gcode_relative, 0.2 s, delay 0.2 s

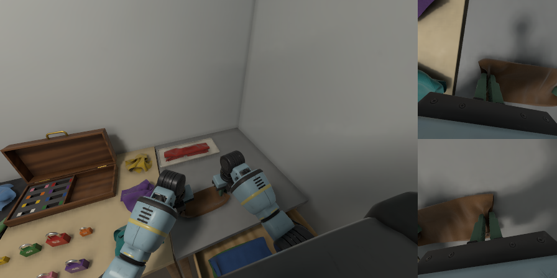R 472 -209 835, 7 10 -99, 13 -99 -9, 10. L 453 -19 835, 11 -7 -99, 10 -99 8, 7. Base. Head -17 37. Camera 92 -25 1457, 76 -24 -60, -30 -96 0

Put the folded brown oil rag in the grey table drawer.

T1 G91 G1 X-0.8 Y-0.7 Z9.2 A0.0 B0.0 C0.0 S7.7
T2 G91 G1 X-0.9 Y0.2 Z9.4 A0.0 B0.4 C0.5 S5.2
